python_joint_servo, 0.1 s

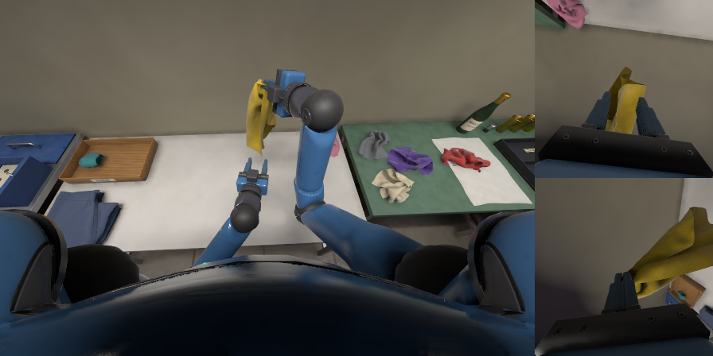R joints -21 32 138 5 -98 -76, 562 -7 565, 85 43 -31, -38 10 -92, 3. L joints -44 -16 137 -44 -57 38, 458 35 338, 97 -12 -23, 12 99 0, 45. Torso joints 752. Base. Head 0 60. Camera 97 0 861, 50 0 -87, 0 -100 0
right.servo_j([-0.371, 0.555, 2.413, 0.091, -1.709, -1.326])
right.gripper.move(0.003)
left.servo_j([-0.760, -0.285, 2.398, -0.768, -0.990, 0.656])
left.gripper.move(0.045)
torso.move(0.752)
base.move(0.000, 0.000, 0.000)
head.move(0.001, 1.048)

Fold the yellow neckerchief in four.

right.servo_j([-0.372, 0.555, 2.414, 0.090, -1.709, -1.326])
right.gripper.move(0.005)
left.servo_j([-0.794, -0.261, 2.368, -0.856, -1.016, 0.728])
